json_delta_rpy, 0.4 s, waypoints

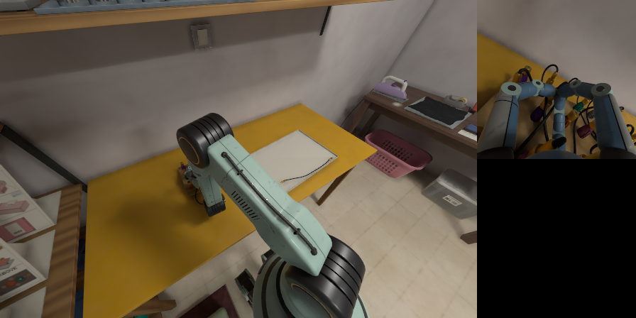R 572 63 105, 99 -11 -5, -11 -99 4, 4, tips 0 -11 132, 9 7 132, -3 8 131. Base. Head -34 49. Camera 38 166 713, 55 -37 -75, -56 -83 0

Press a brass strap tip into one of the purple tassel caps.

{"arm": {"position": {"x": -0.9, "y": 0.6, "z": -4.1}, "rotation": {"roll": 0.7, "pitch": 0.2, "yaw": 0.0}, "grip": 0.00, "thumb": {"thumb_x": 0.0, "thumb_y": 15.1, "thumb_z": -10.0}, "index": {"index_x": -17.0, "index_y": -12.0, "index_z": -16.0}, "middle": {"middle_x": 14.1, "middle_y": -14.0, "middle_z": -16.0}}, "base": {"forward": -0.1, "left": 0.1, "turn_left": 0.0}, "head": {"pan": 0.1, "tilt": 0.0}}
